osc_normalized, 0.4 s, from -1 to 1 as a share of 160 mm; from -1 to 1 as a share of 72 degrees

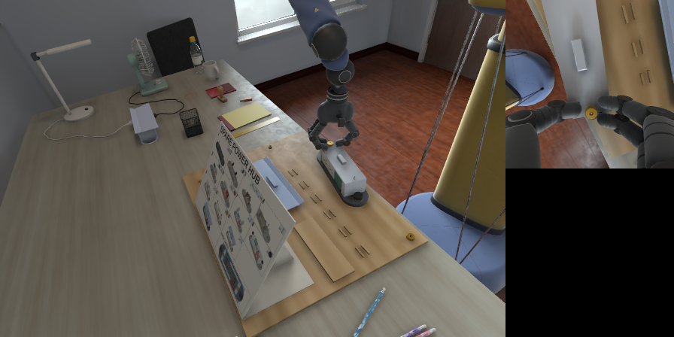R 541 -326 80, 3 -4 -100, 76 -65 5, 24, tips 0 -24 158, 15 22 160, -15 23 160. Camera 1191 188 707, -41 -64 -65, -77 62 -13

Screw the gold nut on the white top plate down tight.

[-0.004, -0.004, -0.001, 0.001, 0.001, 0.004, 0.78, 0.000, 0.030, 0.000, 0.000, -0.024, 0.005, 0.000, -0.026, -0.006]
